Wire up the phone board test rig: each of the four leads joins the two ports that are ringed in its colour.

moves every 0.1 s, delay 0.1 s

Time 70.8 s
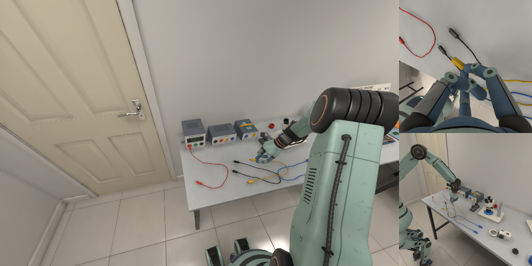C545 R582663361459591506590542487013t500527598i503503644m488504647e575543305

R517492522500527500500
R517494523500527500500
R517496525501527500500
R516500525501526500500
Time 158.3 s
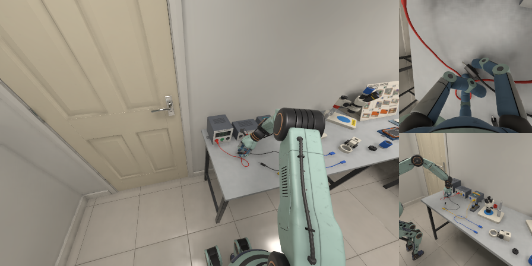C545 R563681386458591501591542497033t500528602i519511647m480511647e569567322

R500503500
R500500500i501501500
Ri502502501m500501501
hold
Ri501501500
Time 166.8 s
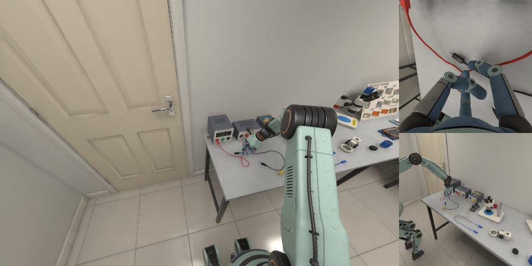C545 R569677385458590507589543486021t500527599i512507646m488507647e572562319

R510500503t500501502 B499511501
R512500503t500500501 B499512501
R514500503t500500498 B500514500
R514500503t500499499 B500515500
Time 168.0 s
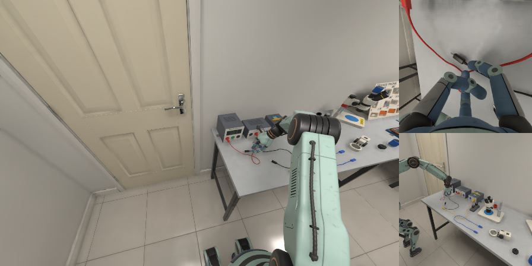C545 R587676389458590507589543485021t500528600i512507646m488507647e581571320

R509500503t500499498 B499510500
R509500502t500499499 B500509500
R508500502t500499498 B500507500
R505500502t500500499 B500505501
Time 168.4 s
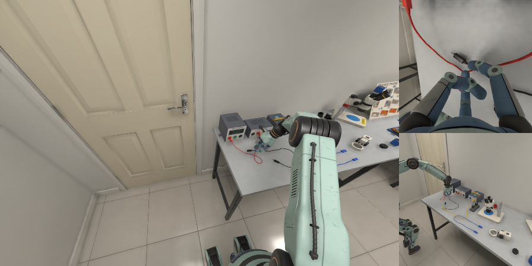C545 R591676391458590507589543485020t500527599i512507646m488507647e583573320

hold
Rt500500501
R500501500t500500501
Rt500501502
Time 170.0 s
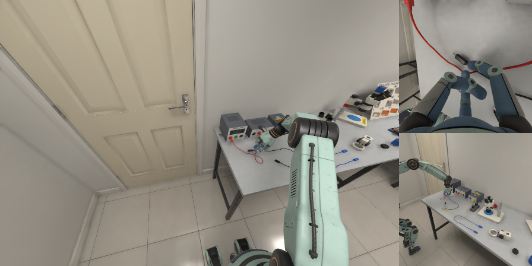C545 R590677391458590505590543490021t500528599i512507646m488507647e583575320

R495502501500494500500t500499498
R496502500500495500500t500499499
R498503500500497500500t500499499
R499504500t500500499
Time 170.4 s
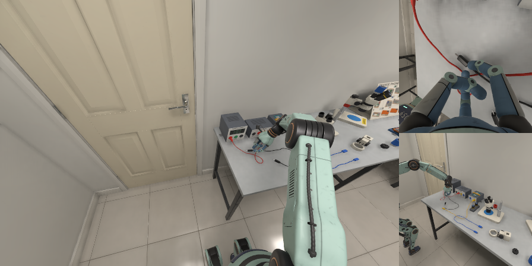C545 R589678391457590502590543497020t500527599i512507646m488507647e583577321

R499504500t500500499
R499503500t500501500
R500504500t500500501
R500504500t500500502
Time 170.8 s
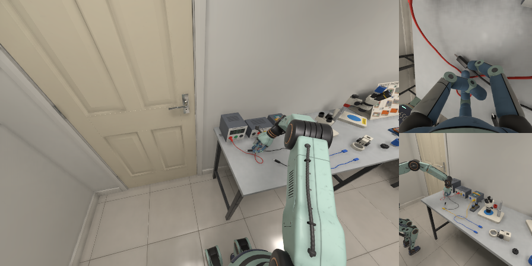C545 R588679391457590501590543498021t500527598i512507646m488507647e582578322

R500503500t500500502
R500503500
Rt500500498
Rt500499498
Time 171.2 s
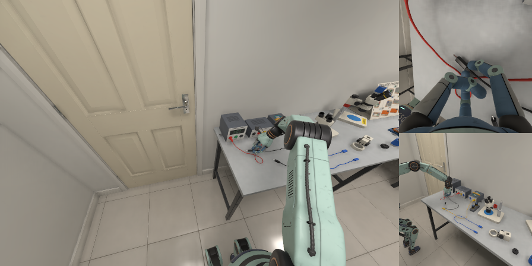C545 R588681391457590501590543498021t500527600i512507646m488507647e583579322

hold
Rt500500499
Ri495497499m505497499
Rt500500501
Rt500500501i494497498m506497498
Rt500501502i494497498m507497498
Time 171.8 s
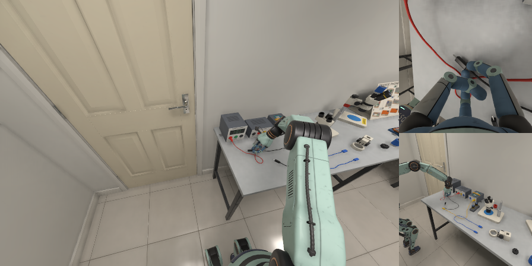C545 R588681391457590501590543498017t500527598i510505646m490505646e583579322

Rt500501502i493497497m507497497
Ri492498497m508497496
Rt500499498i490499495m510498495
Rt500499499i489500495m511499495
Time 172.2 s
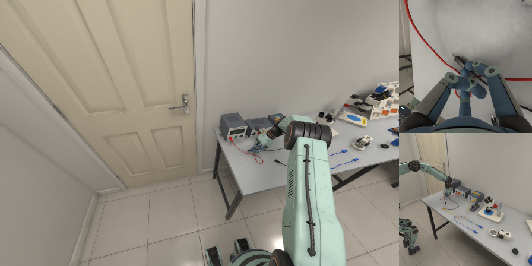C545 R588681391457590501590543498014t500528600i508503646m492503646e583579322

Rt500499499i488501495m511500495
hold
hold
hold
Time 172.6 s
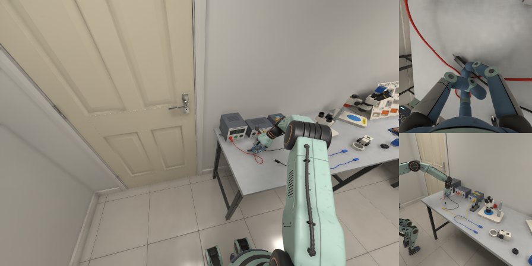C545 R588681391457590501590543498013t500527599i508504646m492504646e583579322

R501489500500503500500
R502478499500508500500
R503475498500516499500
R505480498500524500500
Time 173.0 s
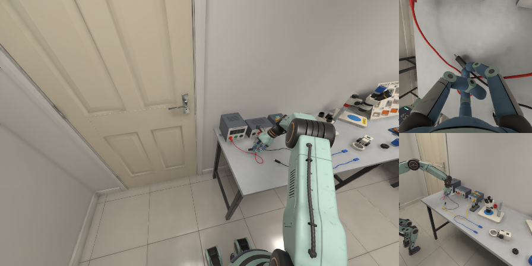C545 R589676391458590504590543493013t500527599i507505646m492504646e582575321

R507483498500529500500
R509485498499529500500
R510486498499529500500
R512488499500529500500
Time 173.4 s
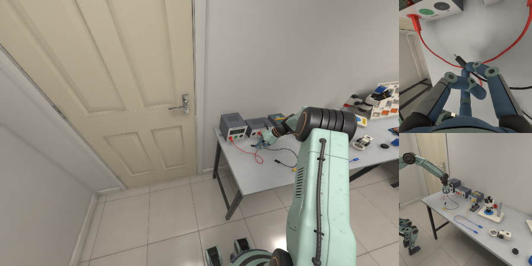C545 R591669391462591518582542462013t500527599i507505646m492504646e581561315

R514492501500529499500
R515496503500528499500
R514501506500528500500
R512505510500528500500
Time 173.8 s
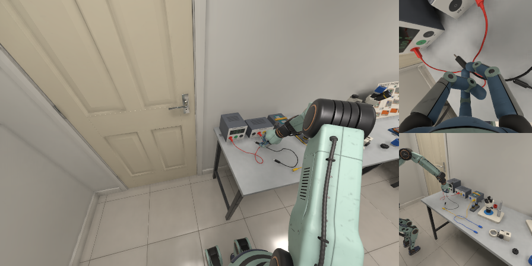C545 R598665391475591534555542428013t500527599i507505646m493504646e579553311

R508512516500526500500
R503516522500522499500
R498513528500514499500
R496507528
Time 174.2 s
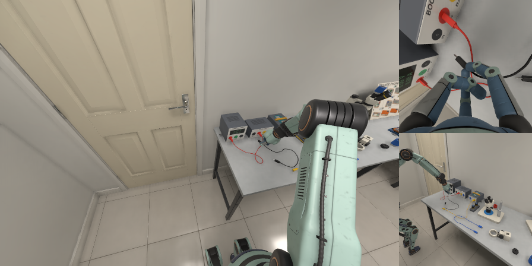C545 R602668397487591540527542413013t500527599i507505646m493504646e578556314

R497502517
R499500505
hold
hold
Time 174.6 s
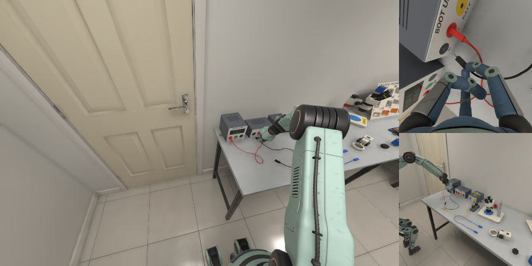C545 R601671406491591541520542411013t500527599i507505646m493504646e577561317

R499502501508500502500
R498504501515500504500
R500504499518500504500
R502504500517500503500
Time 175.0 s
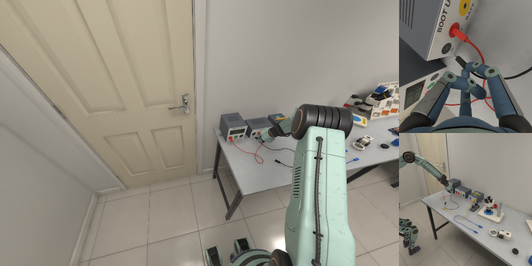C545 R600672407489586551519552417013t500527599i507505646m493504646e578560316

R502502503511500502500
R501500504
R499500503
hold
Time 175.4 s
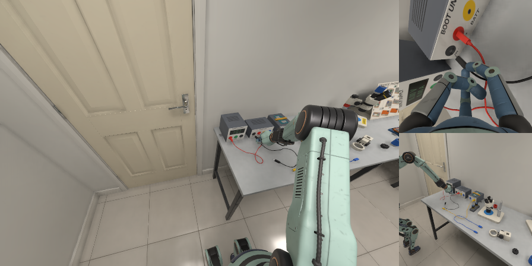C545 R600672407486576564517565426013t500527599i507505646m493504646e580561316

hold
hold
R500499502
R499499504
R499500506
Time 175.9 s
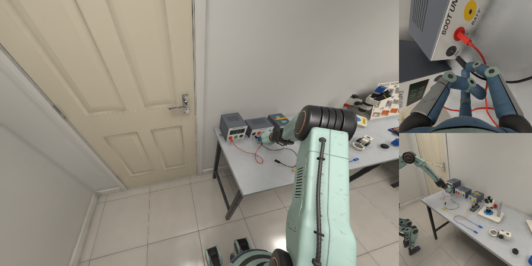C545 R600672408486576564517565426013t500527599i507505646m493504646e580561316

R499500507
R498500506
R498500505
hold
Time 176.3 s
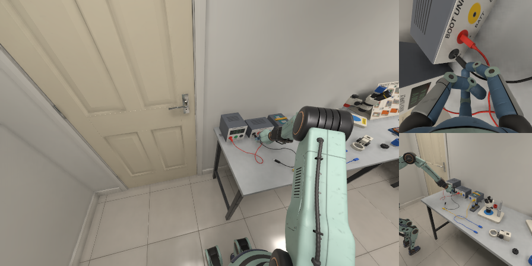C545 R600672411486576564517565426013t500527599i507505646m493504646e579562317

R500500501
hold
hold
R499500503
R499500505
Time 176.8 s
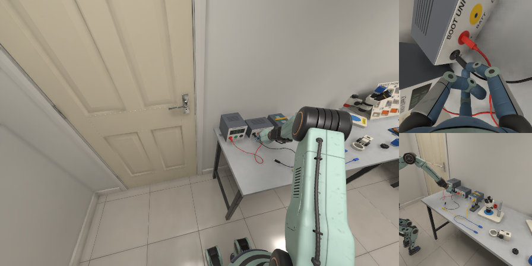C545 R599672411486576564517565426014t500527599i507506646m492505646e579563317

R498500507
R498500507t500501501i496495498
R498500506t500500498i497493497
R499500504i497495498m508496496
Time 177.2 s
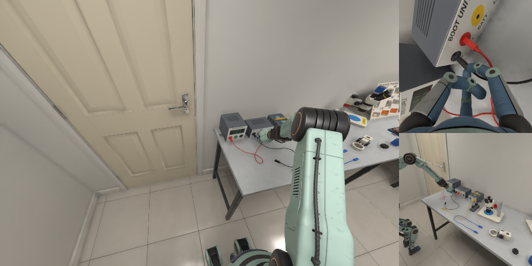C545 R599672413486576564517565426016t500527599i507508647m493507646e579563318

Ri495495497m507496496
Rm506496497
Rt500501502
R498501503
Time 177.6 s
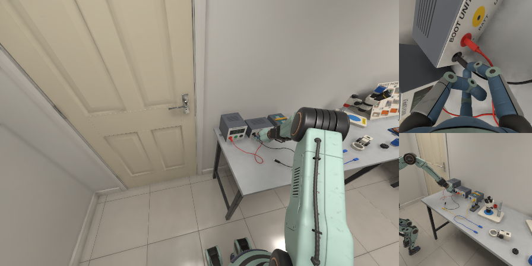C545 R599672413486576563517565426016t500527597i508507647m494507646e579564318

Rt500501503
Rt500501503
hold
Rm507496496
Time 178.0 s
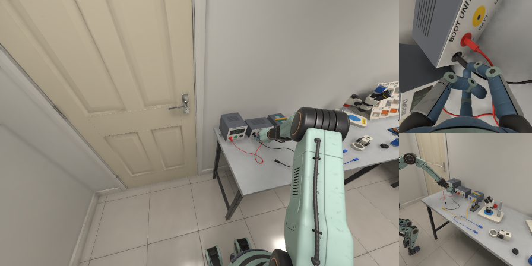C545 R599672413486576563517565426017t500528601i508507647m494507646e579564318

hold
Rt500499498i495494497m503493497
Ri492492495m506489495
Rm508485493
Rm508485491
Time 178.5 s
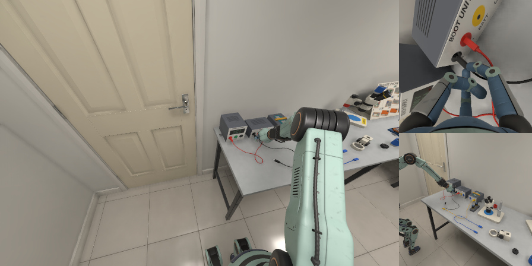C545 R599672413486576563517565426015t500528600i508505646m493505646e579564318

Rm509486491
Rt500500501m510489491
R499501505
hold
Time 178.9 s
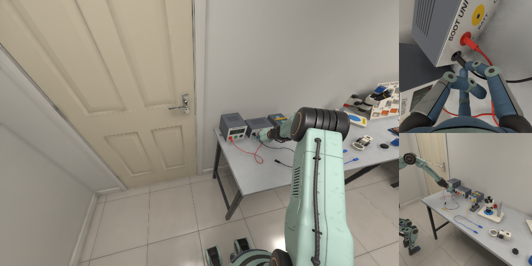C545 R599672413486576563517565426013t500527600i508503646m492500645e579563318

hold
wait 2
R498500508
R497499510
hold
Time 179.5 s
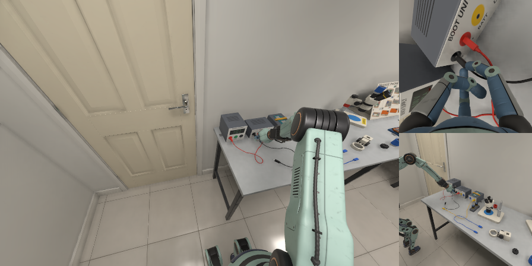C545 R599673413486576563517565426014t500528600i508504646m492501644e579564318

hold
R498500508
hold
hold
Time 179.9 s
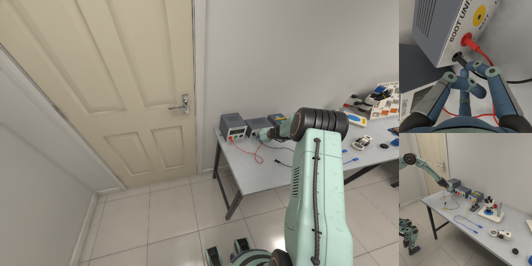C545 R599672414486576563517565426014t500528600i509505646m492502645e579564318

R499501505
R499501501
R500501499
R501501497
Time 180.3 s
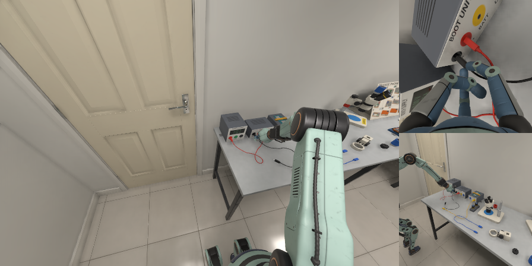C545 R599672413486576563517565426014t500527600i509504646m492500644e579564318

hold
R500500500t500500499
Rt500501500i494497497
Ri495497497
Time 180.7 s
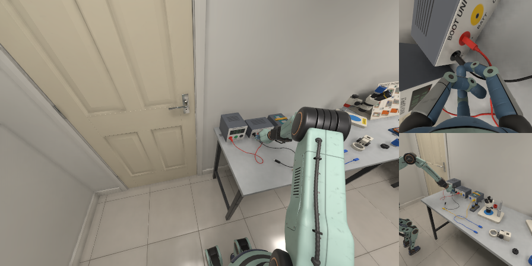C545 R599673412486576564517565426013t500528600i506501645m500490637e579563317

Rt500500502
Rt500500502
R500500500t500500501i503504502m500507502
Rt500500498i507506502m493514508
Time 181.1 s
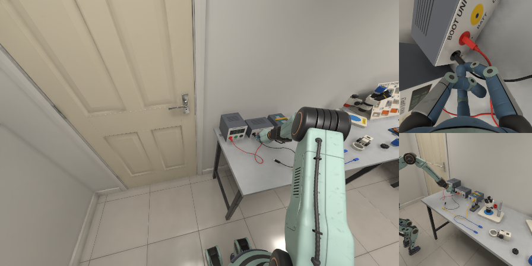C545 R599673412486576564517565426013t500528602i506501645m501490636e579563317

Rt500499497m492513508
Ri505503501m491510507
Ri502502500m490507504
Rm491508504
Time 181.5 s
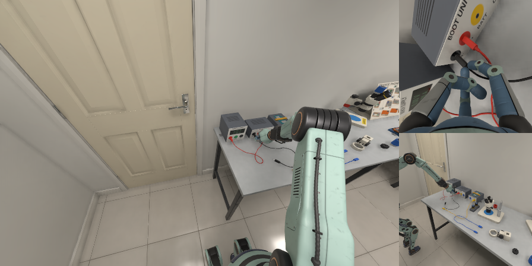C545 R599672412486576564517565426014t500527599i512507647m496501643e579563317

Rt500500501m490510505
Rt500501501m491508503
Rt500501502m497501501
Rt500501502m500498499
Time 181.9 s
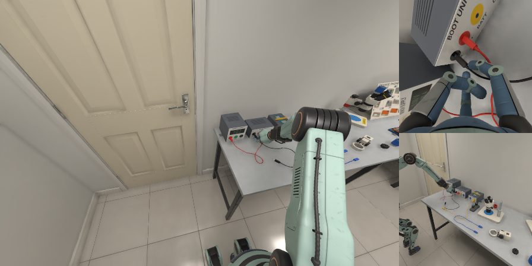C545 R599673412486576564517565426024t500527600i513508647m486510648e579563317

Rm502497499
Rt500500501m502498499
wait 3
R501501501500499500500
hold
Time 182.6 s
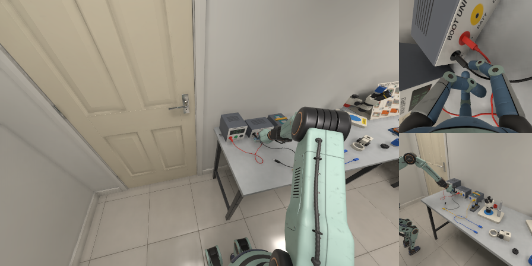C545 R599673412486576564517565426024t500528602i513508647m486508647e579563317

R501501500
hold
hold
Ri497498500m503498500
Ri494496500m507496500
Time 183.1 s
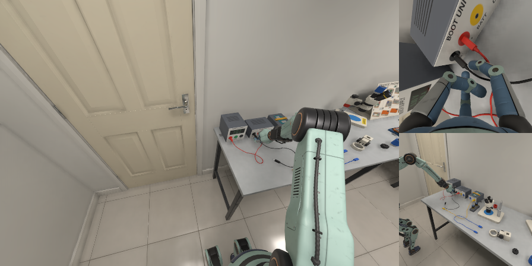C545 R600673412485576564518565426024t500528602i513508647m486508647e580564317

hold
hold
Ri496498499m505497499
Ri494497498m507496498
